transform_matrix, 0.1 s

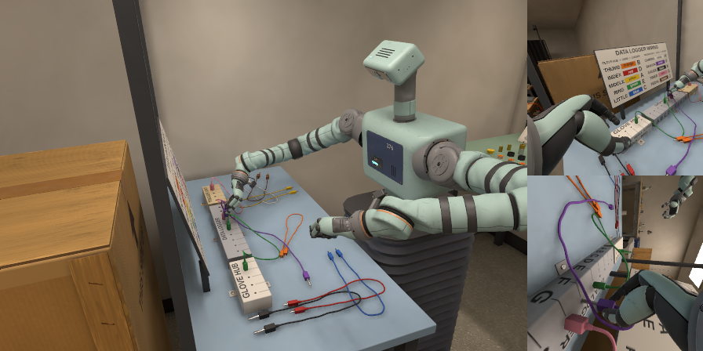R 589 -216 919, 69 7 -72, 1 100 10, 4, tips 12 27 104, 13 50 105, 6 38 52. L 439 242 1057, 1 -63 -77, -95 25 -21, 14, tips 13 -20 104, 13 -58 105, 5 -36 62. Base. Camera 768 889 1535, -26 -88 -40, -95 30 -5
right matrix: -0.726 0.006 0.688 0.589 0.071 0.995 0.066 -0.216 -0.685 0.097 -0.723 0.919; gripper: 0.004; thumb: 0.012 0.027 0.104; index: 0.013 0.050 0.105; middle: 0.006 0.038 0.052
left matrix: -0.326 -0.945 0.006 0.439 -0.732 0.248 -0.635 0.242 0.599 -0.211 -0.773 1.057; gripper: 0.014; thumb: 0.013 -0.020 0.104; index: 0.013 -0.058 0.105; middle: 0.005 -0.036 0.062
base: 0.000 0.000 0.000

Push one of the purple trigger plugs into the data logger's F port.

right matrix: -0.726 0.006 0.688 0.590 0.071 0.995 0.066 -0.215 -0.684 0.097 -0.723 0.915; gripper: 0.000; thumb: 0.014 0.038 0.101; index: 0.015 0.039 0.101
left matrix: -0.326 -0.945 0.007 0.439 -0.731 0.248 -0.635 0.242 0.599 -0.212 -0.772 1.057
